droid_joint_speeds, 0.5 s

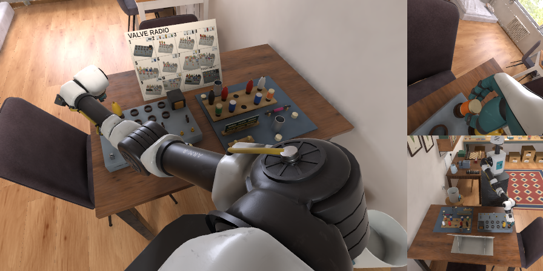R joints 55 -4 40 -9 -58 9, 707 -205 114, -3 -2 -100, 100 -8 -3, 22, tips 15 26 124, 24 63 125, 6 63 126, -10 43 56, -22 42 51. Torso joints 356. Base. Head -49 53. Camera 57 -59 698, 37 -46 -81, -75 -66 2

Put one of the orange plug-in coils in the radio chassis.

[0.00, 0.00, -0.03, 0.00, 0.03, 0.00, 0.91, -0.002, -0.037, 0.012, 0.003, 0.014, 0.005, 0.001, 0.018, 0.008, 0.000, 0.000, 0.000, 0.000, 0.000, 0.000, 0.000, 0.000, 0.000, 0.000, 0.00, 0.00]
